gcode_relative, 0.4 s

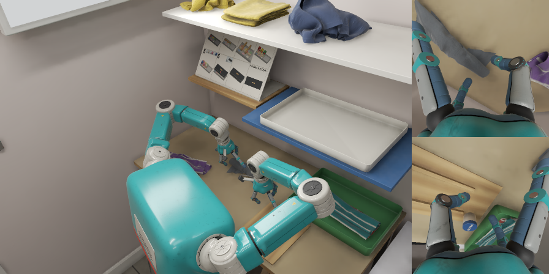R 396 -16 109, 17 0 -99, 98 -10 17, 52, tips 0 -33 123, 96 0 108, 0 32 123, -94 0 110. L 418 281 100, 24 0 -97, -95 -19 -24, 52, tips 0 33 123, 96 0 108, 0 -33 123, -96 0 108. Base. Camera -223 -779 1153, 36 72 -59, 86 -49 -8

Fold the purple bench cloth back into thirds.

T1 G91 G1 X0.1 Y1.7 Z0.1 A0.0 B0.0 C0.0 S51.6
T2 G91 G1 X-1.5 Y1.3 Z0.0 A0.0 B0.0 C0.0 S52.2
M100 (base) 2.0 -7.7 10.0
